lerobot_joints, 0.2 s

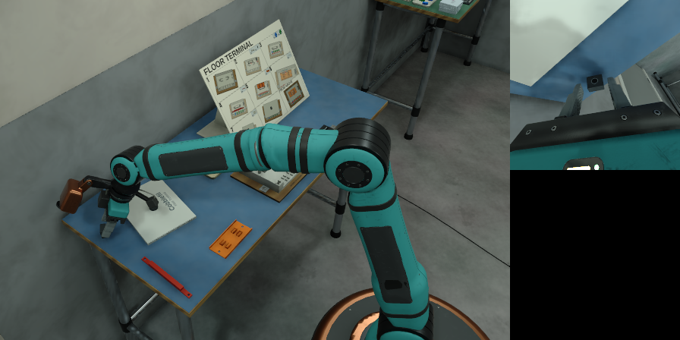R joints -17 16 96 19 44 -41, 836 294 33, 32 34 -88, -73 68 0, 46. Camera 47 754 1010, 40 -61 -69, -83 -55 0
{"j1.pos": -17.2, "j2.pos": 16.1, "j3.pos": 96.1, "j4.pos": 19.1, "j5.pos": 44.4, "j6.pos": -40.8, "grip.pos": 42}

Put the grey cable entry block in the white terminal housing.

{"j1.pos": -17.3, "j2.pos": 16.1, "j3.pos": 96.0, "j4.pos": 19.0, "j5.pos": 44.5, "j6.pos": -40.7, "grip.pos": 19}
